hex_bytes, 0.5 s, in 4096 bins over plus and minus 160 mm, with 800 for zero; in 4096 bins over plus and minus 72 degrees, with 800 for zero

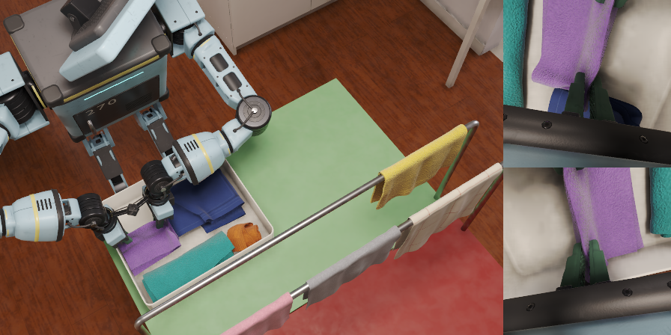R -428 1522 624, 22 98 3, 51 -8 -86, 8. L -340 1524 672, -15 97 -19, -50 9 86, 9. Base. Camera 2372, -4 87 49, 100 4 0

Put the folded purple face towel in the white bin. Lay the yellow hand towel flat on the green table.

7BE64293B7C48017F8F3A7C39C793284B806809F48800800800
